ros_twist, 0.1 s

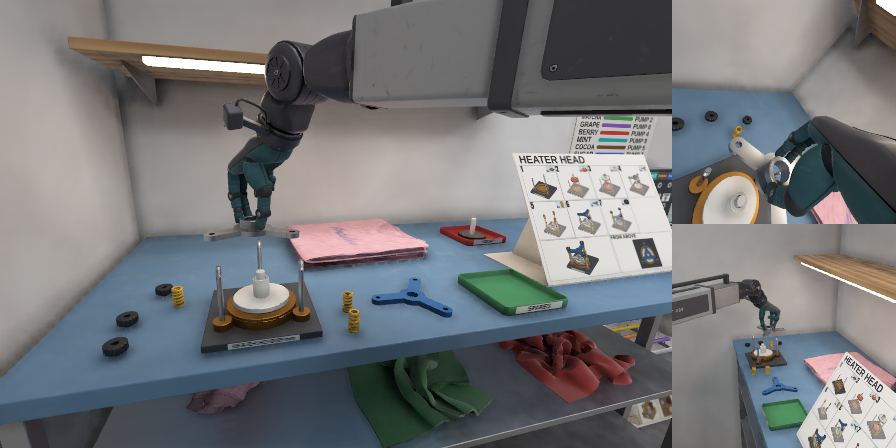R 578 467 165, 1 1 -100, 83 56 1, 32, tips 15 21 122, 24 67 123, 6 69 123, -8 29 64, -17 31 56. Base. Camera 72 425 291, 95 -18 -26, -18 -98 2

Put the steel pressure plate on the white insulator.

twist: {linear: {x: -0.085, y: -0.038, z: -0.034}, angular: {x: 0.00, y: 0.00, z: 0.00}}
gripper: {position: 0.017}
thumb: {thumb_x: 0.000, thumb_y: 0.000, thumb_z: 0.000}
index: {index_x: 0.000, index_y: 0.000, index_z: 0.000}
middle: {middle_x: 0.000, middle_y: 0.000, middle_z: 0.000}
ring: {ring_x: 0.000, ring_y: 0.000, ring_z: 0.000}
little: {little_x: 0.000, little_y: 0.000, little_z: 0.000}
cmd_vel: {linear: {x: 0.000, y: 0.000}, angular: {z: 0.00}}
